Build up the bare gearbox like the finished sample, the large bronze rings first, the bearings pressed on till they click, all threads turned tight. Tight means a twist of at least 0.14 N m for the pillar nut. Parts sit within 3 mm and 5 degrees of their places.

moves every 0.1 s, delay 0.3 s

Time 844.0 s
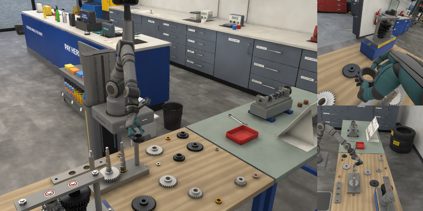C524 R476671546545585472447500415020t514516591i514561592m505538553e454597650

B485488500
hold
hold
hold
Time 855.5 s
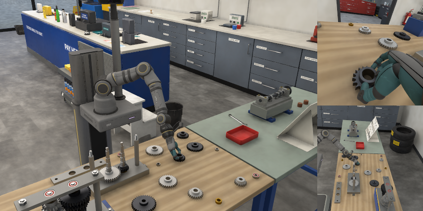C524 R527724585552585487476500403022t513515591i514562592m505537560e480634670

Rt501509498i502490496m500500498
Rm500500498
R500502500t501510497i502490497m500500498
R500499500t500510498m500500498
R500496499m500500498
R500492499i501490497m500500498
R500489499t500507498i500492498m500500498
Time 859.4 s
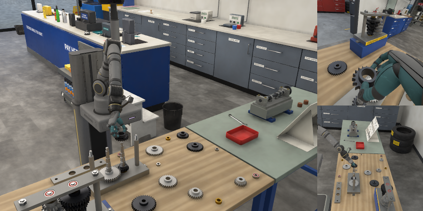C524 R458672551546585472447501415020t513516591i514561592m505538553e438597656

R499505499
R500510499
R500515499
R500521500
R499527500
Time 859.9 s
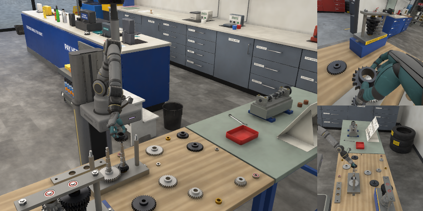C524 R458673551545585472447501415020t513516591i514561592m505538553e438597655

R500532500
R500535500
R500537500
R500537500
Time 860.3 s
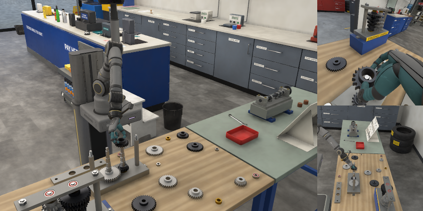C524 R458681551545585472447501415020t513516591i514561592m505538553e440599652

R500534500
R499528500
R499522500
R499517500
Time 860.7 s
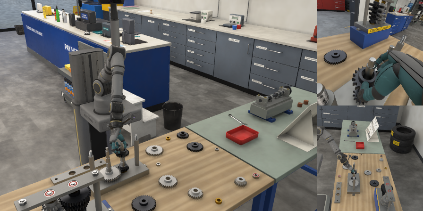C524 R458695550545585472447501415020t513516591i514561592m505538553e444603646

R500514500
R499513500
R500512500
R500510501
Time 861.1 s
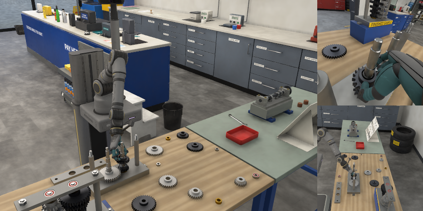C524 R458703550545585472447501415021t513516591i514561592m505538553e447608641

R500507500
R500505501
hold
hold
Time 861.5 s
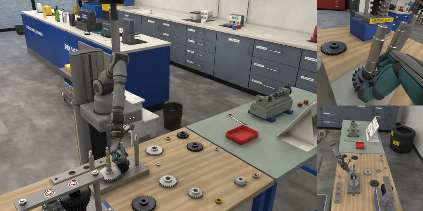C524 R458707550545585472447501415020t513516591i514561592m505538553e448610639

R500502500t501507498i501492498
Rt500502499i500497499
Rt500499500i500501500
Rt499498500
Rt499497500i500502500
Rt499497500i500502500
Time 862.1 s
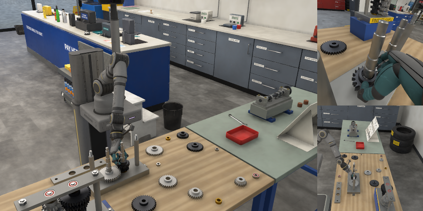C524 R458708550546585472447501415021t514516591i514561592m505538553e449611638

Rt498495500i499507500m500500501
Rt497493501i499508500m500499505
Rt498493501i499508500
Rt501497500i499506500m500500505
R499500500t502501500m500500505
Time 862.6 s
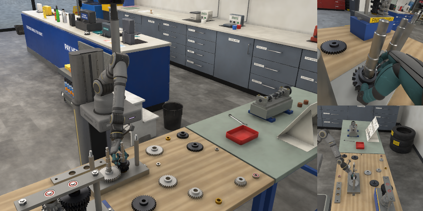C524 R458708551545585472447501415027t512512591i514566592m505538553e449611638

R498497501t502502499i499503500m500500502
R496492502i499500500m500500503
R491482505i499498500m500500504
R485472509t500502500i501495500m500500503
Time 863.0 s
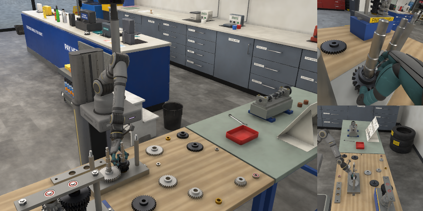C524 R458708551545585472447501415034t512508591i513572591m505537559e449611638

R479460513
R476452515500499500500t500505500i501494499m500500498
R481448515500497500500t500502500i500499500m500500499
R490448515500494500500t500505499i500496499
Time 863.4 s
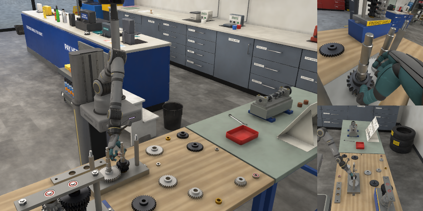C524 R454701553545585472447501415031t513510591i513570591m505537563e445607641

R504451512501490500500t500500499i500500501m500500501
R515454509501487500500t500499500
R524453507500484501500
R533451507500481500500
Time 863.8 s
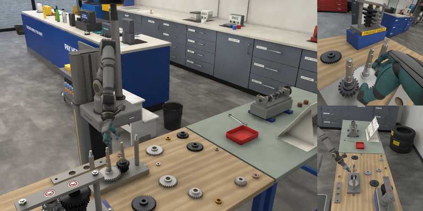C524 R448683559547584474451500413025t513514591i513566591m505537562e432596654

R539449508500478500500
R541449508500477499500
R539457510500478499500
R535470512500479499500
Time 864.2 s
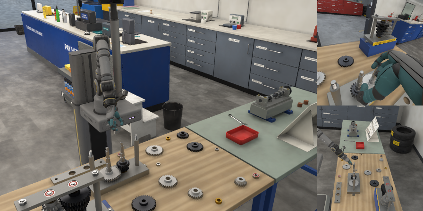C524 R457666562550585484469500405027t513512591i513566592m505537562e422593662

R529493516500481500500
R523516519500483500500
R518536523500484500500
R515549526500485499500
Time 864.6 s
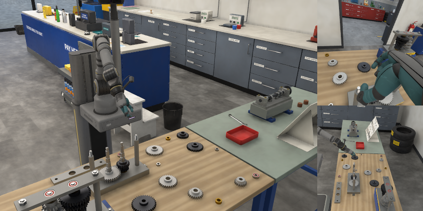C524 R471652566553585498495500400027t513512591i513566592m505537562e421593665

R513555527500485499500
R512557528500486500500
R512556527500486500500
R513556528500486500500e509507474
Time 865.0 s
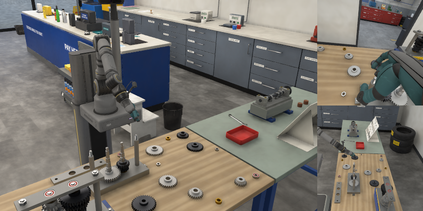C524 R478665576553585508515500401027t513512591i513566592m505537562e422593664

R513557527500486500500
R513557527500486500500
R512554526500487500500
R511549524499488500500
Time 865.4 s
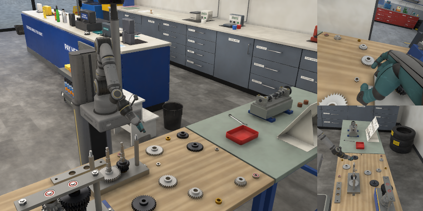C524 R482686586550585518532500405027t513512591i513566592m505537562e426594657

R509540520499490500500
R506529514500493500500
R504517508500495500500
hold
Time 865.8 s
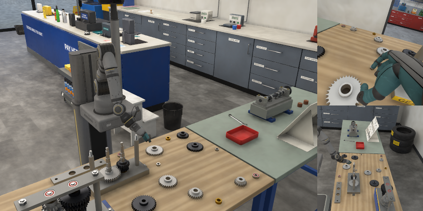C524 R486705596547585525547500412027t513512591i513566592m505537562e431600645

R500502501
hold
hold
R500500500
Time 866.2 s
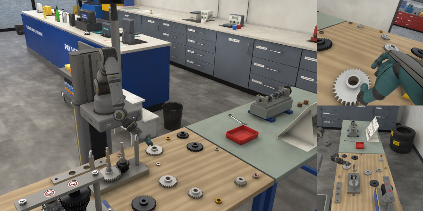C524 R488711599545585528552500415027t513512591i513566592m505537562e434604639

R502502501
R504506502500501500500
R507511504
R509516506
R511519507500501500500
R511520507
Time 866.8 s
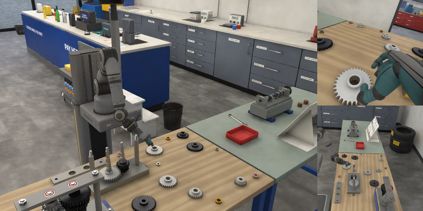C524 R489712600546585527552500414027t513512591i513566592m505537562e435604639

R511518506
R509516505
R508513504
R506511504
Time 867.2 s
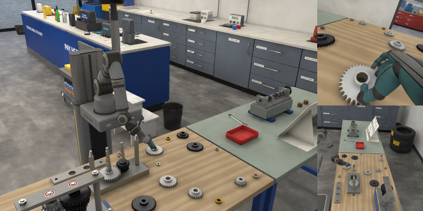C524 R492719602546585527551500414027t513512591i513566592m505537562e440608636

R504508503
R503506502
Rt501505500i501495500
R502505503
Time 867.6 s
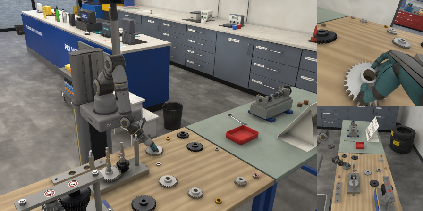C524 R495723603546585527551500414027t513512591i513566592m505537561e444611633

Ri500495500
R502505503t500499500i500495500
Ri500497500
Rt500506498i501493497m500499501
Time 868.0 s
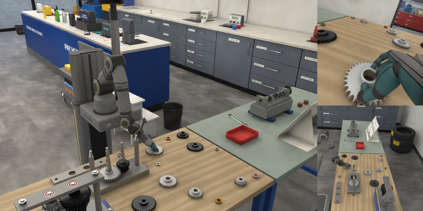C524 R495724603546585526550499414023t513514591i514562592m505537560e444612633

Rt501516496i503486493m500500499
Rt502522493i504481490m500500498
Rm500500498
R501503502t502522493i503481491m500500498
R501501502m500500498
R501498501i501480490m500500498
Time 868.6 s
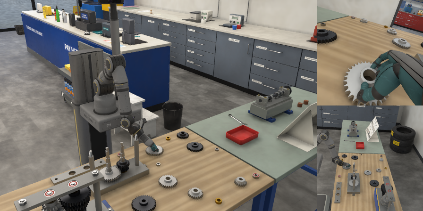C524 R495724603546585526550499414021t514515591i516559591m505538558e444612633

R500495501m500500498
R500491501
R500488500t502521492m500500498
R500488499
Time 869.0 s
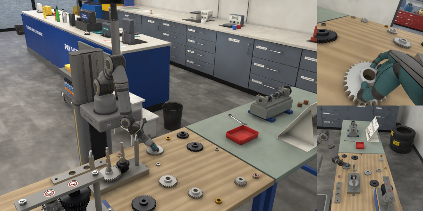C524 R496724604546585527551500414021t514516591i517560592m505538555e444612634

R499491499
R499492499
Re495498500
hold
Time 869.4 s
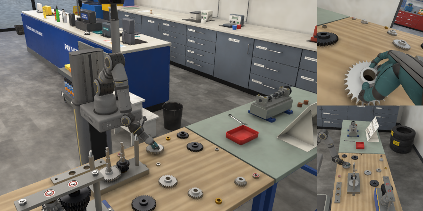C524 R496721604546585527551500414020t512516591i517560592m505538553e443610635

Rt506521492
hold
R498495498500501500500
R496490496500502500500
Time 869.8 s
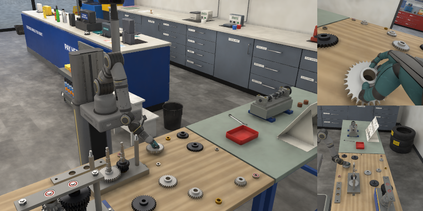C524 R496720604546585527551500414020t512516591i517560593m505538553e442609636

R491480491500505500500
R486468485500507500500
R482457480500510500500
R479450476500512500500
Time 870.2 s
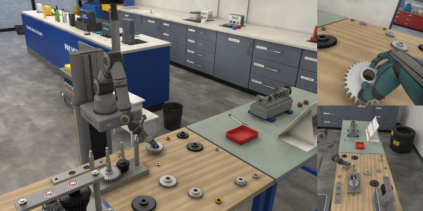C524 R495718603546585526549500413020t513516591i517560593m505538553e441608636

R478446475500513500500
R477444474500513500500
R477443473500513500500
R476443472500513500500t506521491
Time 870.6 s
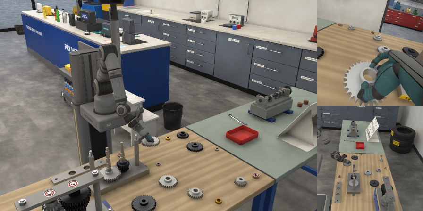C524 R489703596549585520538500407020t513516591i517560593m505538553e434600644

R477443473500513500500
R477444473500514500500
R477444472500514500500
R476446472500514500500
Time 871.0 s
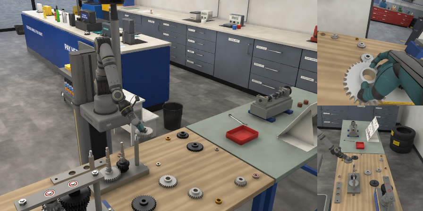C524 R481683586552584512523500403020t514516592i517560592m505538553e425594658

R474451470500515501500
R472460467500516501500
R469472463500518500500
R466484460500520500500
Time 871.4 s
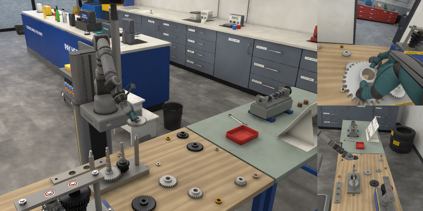C524 R473664576553584503506500400020t517516592i517560592m505538553e421592667

R464493458500522500500
R464498457500522500500
R465506459500521500500
R467516462499520500500
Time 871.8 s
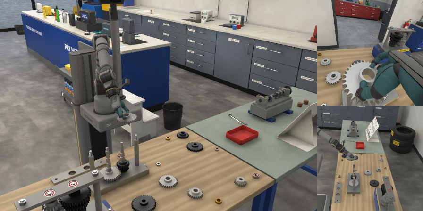C524 R462655563552585492483501401020t517516592i517560592m505538553e421592666

R472527467499517500500
R477534473499514500500
R483533480500511500500
R488527487500507500500
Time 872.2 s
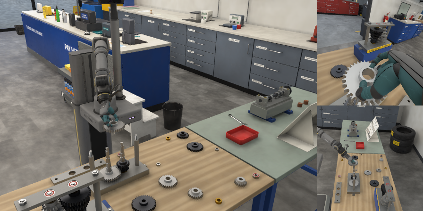C524 R449659548548585479459501409020t517516592i517560593m505538553e422594657

R493516492500504500500
R496507497
hold
hold
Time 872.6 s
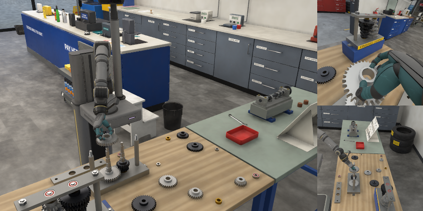C524 R443670540545585473448501415020t517516592i517560593m505538553e426597648

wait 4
R500498501
hold
hold
hold
R500500500
